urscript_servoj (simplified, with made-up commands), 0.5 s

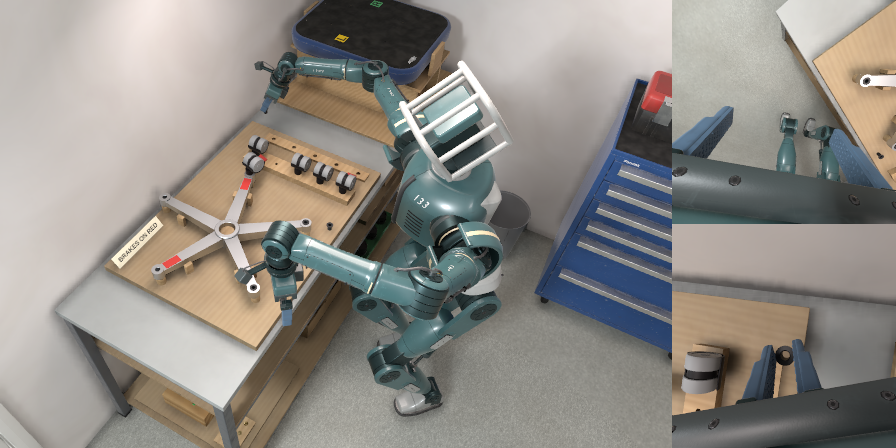R joints 98 88 -103 63 -85 61 -5, 426 -711 145, 40 -14 -91, -35 -94 -1, 20. L joints 132 37 -118 75 -59 98 -148, 508 261 368, 0 0 -100, 0 -100 0, 110. Torso joints 321. Base. Camera 594 982 1476, -17 -63 -76, -98 21 5
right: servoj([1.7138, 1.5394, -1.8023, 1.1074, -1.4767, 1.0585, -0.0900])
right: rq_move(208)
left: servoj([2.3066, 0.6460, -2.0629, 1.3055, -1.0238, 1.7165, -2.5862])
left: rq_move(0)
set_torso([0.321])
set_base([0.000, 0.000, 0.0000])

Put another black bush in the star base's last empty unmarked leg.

right: servoj([1.7000, 1.4802, -1.8017, 1.0050, -1.4565, 1.0571, -0.1058])
right: rq_move(255)
set_base([0.000, 0.000, -0.0001])
